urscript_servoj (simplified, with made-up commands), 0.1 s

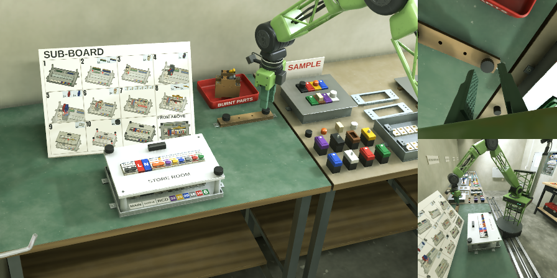R joints 20 41 94 0 45 -22, 854 -285 48, -1 0 -100, 3 -100 0, 34. Torso joints 566. Base. Camera 176 1213 1165, 40 -68 -61, -84 -54 5
servoj([0.3446, 0.7174, 1.6472, -0.0022, 0.7818, -0.3754])
rq_move(173)
set_torso([0.566])
set_base([0.000, 0.000, 0.0000])

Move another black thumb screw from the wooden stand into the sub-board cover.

servoj([0.3430, 0.7247, 1.6567, -0.0082, 0.7575, -0.3897])
set_base([0.000, 0.000, -0.0005])
